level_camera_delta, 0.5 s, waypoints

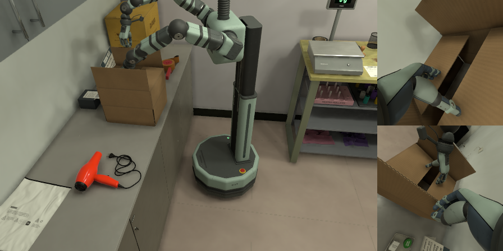R -378 710 1597, 11 96 25, -40 27 -87, 2, tips 13 31 105, 18 47 106, 3 45 104, -11 48 102. L -380 835 1421, 6 99 8, 85 -1 -52, 81, tips 12 11 103, 18 -86 105, 3 -90 106, -10 -90 102. Base. Camera 1895, -3 64 76, 100 4 0

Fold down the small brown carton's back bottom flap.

R484565428487506507502t500500500i500500500m500505502r500500500 L499502499501500500500t501499501i500497499m500498499 B500500500
